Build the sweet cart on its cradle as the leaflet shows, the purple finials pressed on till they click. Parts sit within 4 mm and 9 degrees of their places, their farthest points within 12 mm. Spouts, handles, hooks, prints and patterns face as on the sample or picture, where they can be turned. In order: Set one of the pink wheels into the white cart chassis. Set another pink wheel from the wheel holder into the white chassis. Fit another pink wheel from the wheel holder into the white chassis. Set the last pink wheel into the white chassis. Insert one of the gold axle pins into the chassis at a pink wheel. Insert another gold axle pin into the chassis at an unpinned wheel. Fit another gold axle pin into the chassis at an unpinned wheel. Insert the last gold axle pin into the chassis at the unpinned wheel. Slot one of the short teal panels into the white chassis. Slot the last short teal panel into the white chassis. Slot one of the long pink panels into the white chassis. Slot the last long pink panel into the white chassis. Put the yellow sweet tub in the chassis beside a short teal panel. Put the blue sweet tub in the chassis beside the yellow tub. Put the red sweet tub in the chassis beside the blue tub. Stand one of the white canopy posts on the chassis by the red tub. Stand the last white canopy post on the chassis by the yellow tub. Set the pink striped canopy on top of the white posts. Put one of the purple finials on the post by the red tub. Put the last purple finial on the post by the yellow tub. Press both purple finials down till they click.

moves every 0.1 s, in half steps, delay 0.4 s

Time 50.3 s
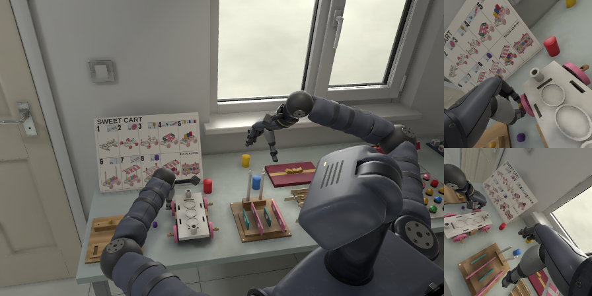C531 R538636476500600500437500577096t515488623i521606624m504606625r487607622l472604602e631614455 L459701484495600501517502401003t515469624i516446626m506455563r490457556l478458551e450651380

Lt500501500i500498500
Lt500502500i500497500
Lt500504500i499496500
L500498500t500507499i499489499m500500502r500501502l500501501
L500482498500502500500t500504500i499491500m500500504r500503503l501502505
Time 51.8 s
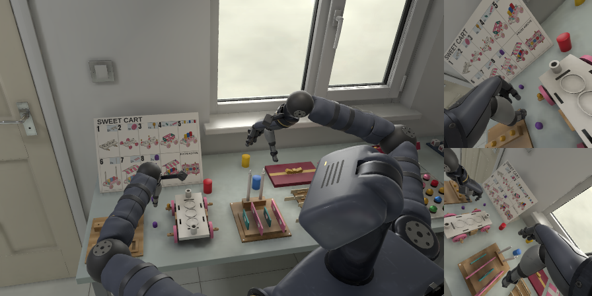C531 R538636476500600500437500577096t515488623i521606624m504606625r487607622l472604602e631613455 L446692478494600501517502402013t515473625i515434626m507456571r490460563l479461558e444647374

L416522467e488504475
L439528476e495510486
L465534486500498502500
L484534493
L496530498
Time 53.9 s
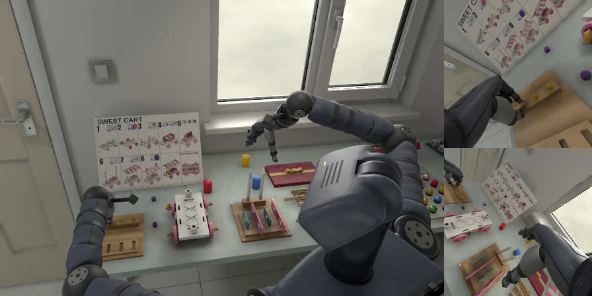C531 R538636476500600500437500577096t515488623i521606624m504606625r487607622l472604602e631613455 L411701464491600503519505402003t515469624i516445626m507456574r490460566l478461559e437651361

L541488489t500499501
Lt500497501m500500503
Lt500494500
L500500500500500500500t500498499i500502499
L494500502t500501499i500500499
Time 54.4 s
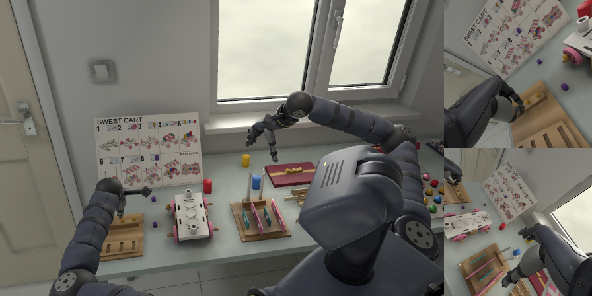C531 R538636476500600500437500577096t515488623i521606624m504606625r487607622l472604602e631613455 L424692461490599504518505402000t515463624i517450625m506457572r490460564l479461558e433647356

L484502503t500507500i499494501
L474506506t500510500i498487500
L465508510t500510500i498486500
L463510512i499491499
L461510510
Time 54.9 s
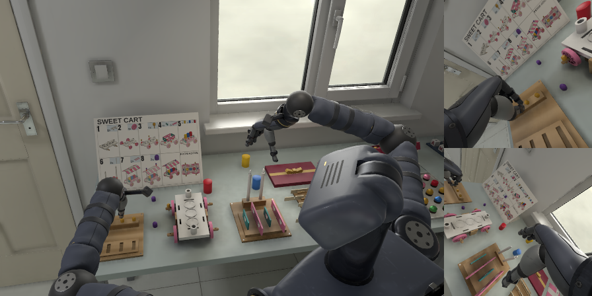C531 R538636476500600500437500577096t515488623i521606624m504606625r487607622l472604602e631613455 L423692461490599503518505402000t515462624i517448625m506456574r490460566l479461560e433647356

L467516508
L478522507
L486526503
L494524502
L498522500
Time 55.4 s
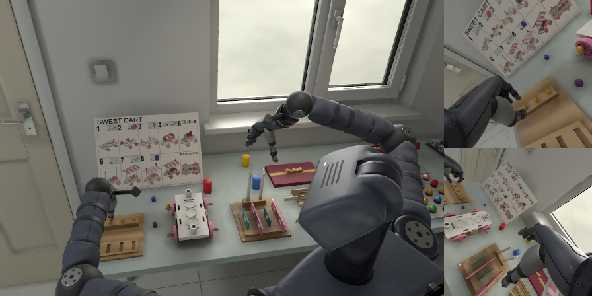C531 R538636476500600500437500577096t515488623i521606624m504606625r487607622l472604602e631613455 L413694464491600503518505402012t515472624i515435625m507456574r490460566l479461560e435648359

L500522500
L500520500
L500516500
L500510500
hold
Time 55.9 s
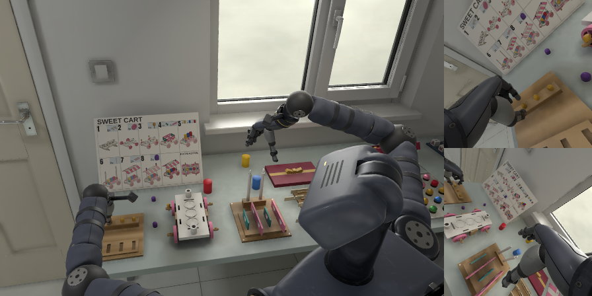C531 R538636476500600500437500577096t515488623i521606624m504606625r487607622l472604602e631613455 L411701464491599503518505402012t515473624i515434625m507456574r490460566l479461560e436651361

hold
L500500500500498500500t500498500i500501500
Lt500495500i500504500
hold
Lt500501500i500504500
Lt500501500i500504500
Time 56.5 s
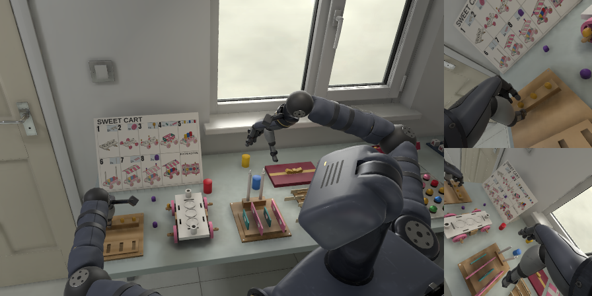C531 R538636476500600500437500577096t515488623i521606624m504606625r487607622l472604602e631613455 L411704465490599503518505402012t515473624i515434625m507456574r490460566l479461560e437653362

L500500500i500504500
Li501504500
L500496500i501505500
L500482500i501505500
L502466498i500505500
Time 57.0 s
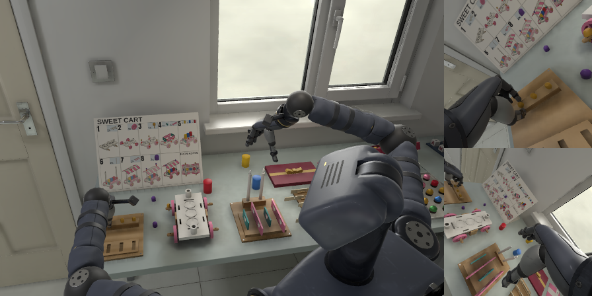C531 R538636476500600500437500577096t515488623i521606624m504606625r487607622l472604602e631613455 L411704464490599503519505402009t515472625i515439625m507456574r490460566l479461560e437653362

L516456495500502500500i500505500
L537456490t501494499i501504499
L565460484t501488498i501508497m500500497r500500498l500500498e484482471
L588464477t500494500i500501500m499500500r500501500l501500500e482480467
L602470474t500496501m500500501r500501500l501500500
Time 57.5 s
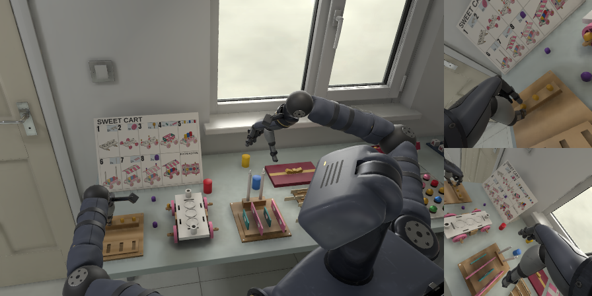C531 R538636476500600500437500577096t515488623i521606624m504606625r487607622l472604602e631613455 L411700464490599503519505402006t514472625i516446626m507456574r490460566l479461560e436651361

L606476475t500497501r500500501l500500501
L606478475t500495500
L606482475t500494500
L604486474t500496499i500504499m500500499
L600494476t501492497i502508497m500500498r500500498l500500498e503496510
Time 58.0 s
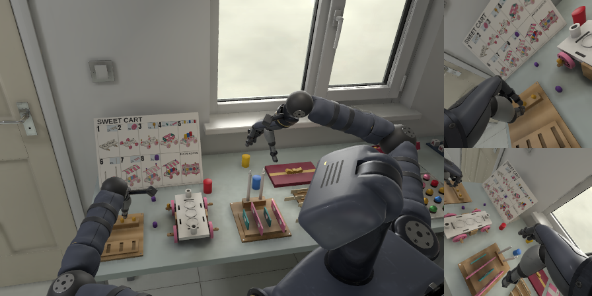C531 R538636476500600500437500577096t515488623i521606624m504606625r487607622l472604602e631613455 L430690460490599504518505402000t515464624i517449625m506456574r490460566l479461559e432647354

L579508481t501495498i501506498m500500497r500500497
L553520487m500500497r500500497l501500497
L526534494m500500497r500500497
L506536498m500500497r500499498l501499498
L500524500i501504499r500499498l500499498
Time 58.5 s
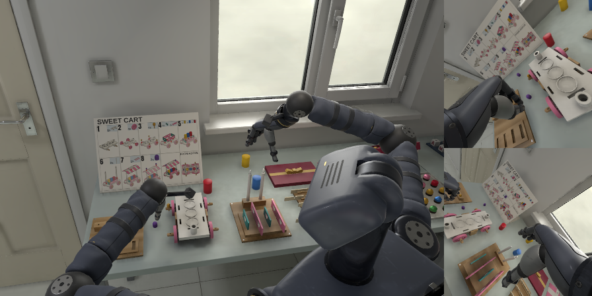C531 R538636476500600500437500577096t515488623i521606624m504606625r487607622l472604602e631613455 L458686453490599504518505402000t515461625i517449625m506456574r490460566l478461559e432646354

L500508500m500500498
Lt500496498
hold
L498498500
L494484502t500500499i499499500m500500501r500500501l500500501
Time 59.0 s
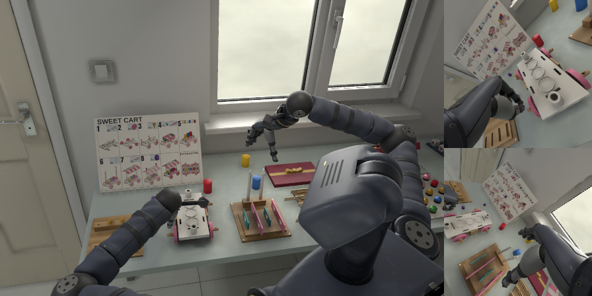C531 R538636476500600500437500577096t515488623i521606624m504606625r487607622l472604602e631613455 L465693451490599503518505402000t515460624i517449625m507456569r490459562l479460556e433650355

L488472503t500507500i499490501m500500504r500500502l500501502
L465474508t500512500i498480501m500500506r500501505l500501504
L437484514i498483500l501502503
L415496521r500500502l500500502
L404506524i499497499r500500501l500500501
L400510524
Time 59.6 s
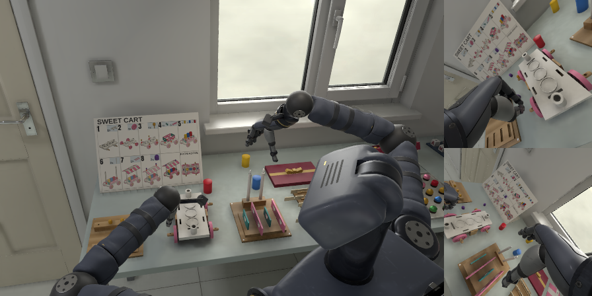C531 R538636476500600500437500577096t515488623i521606624m504606625r487607622l472604602e631613455 L464690452491599503518505402000t515463624i517449625m507456569r490459562l479460556e433649355

L400514524e500496502
L400516524
L400518524
L406524524
L414530523
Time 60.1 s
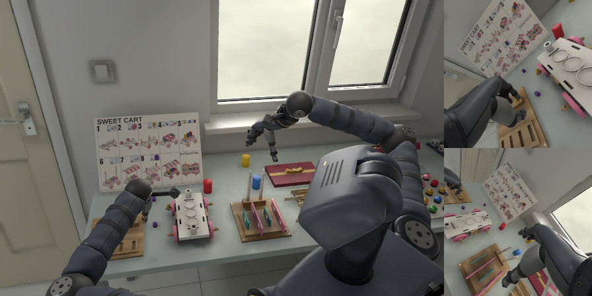C531 R538636476500600500437500577096t515488623i521606624m504606625r487607622l472604602e631613455 L442689457491600503518505402014t515473624i515433626m507456574r491460566l479461559e432648353

L437534516
L463538508
L484536503
L496530502
L500518500
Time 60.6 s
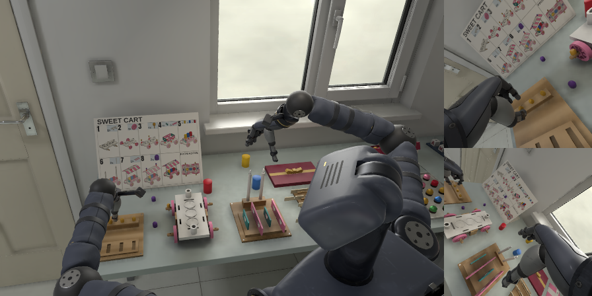C531 R538636476500600500437500577096t515488623i521606624m504606625r487607622l472604602e631614455 L416695463491600503518505402014t515473624i515433626m507456574r491460566l479461559e435649359

hold
hold
hold
L502500498
hold
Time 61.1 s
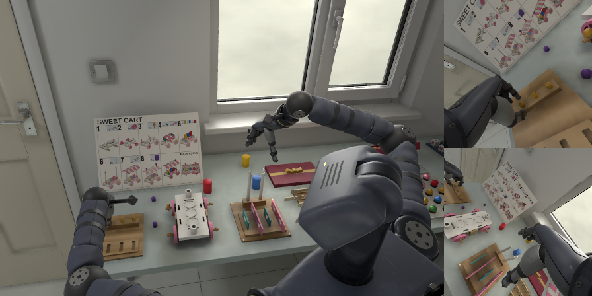C531 R538636476500600500437500577096t515488623i521606624m504606625r487607622l472604602e631614455 L411704465491600503518505402014t515473624i515433626m507456574r491460566l479461559e437652362

L502500498
L500498498
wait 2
Lt500497501i500505500
Lt500496501i501506500
Lt500496500i501506500
